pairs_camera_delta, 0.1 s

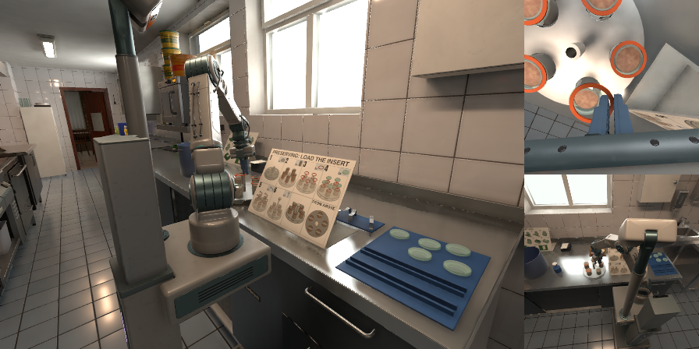R -77 -11 1157, 14 97 21, 95 -7 -30, 6. Base. Camera 429, -3 -97 -25

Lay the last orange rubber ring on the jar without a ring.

position x=-16 y=+28 z=-6 rotation rx=+0.0 ry=-1.0 rz=-0.3 grip=-1 | base forward=+0 left=+0 turn_left=+0.0
